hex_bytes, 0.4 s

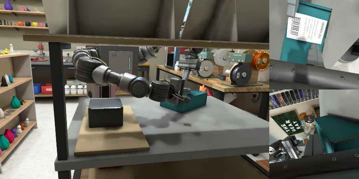R 258 193 815, 75 14 64, -11 99 -9, 0. L 270 167 933, -29 91 -30, -66 4 75, 0. Base. Camera 289, 1 23 97, 100 -3 0

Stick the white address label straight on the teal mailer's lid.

7F980B804800800800FEF921842A35800800800FFF800800800
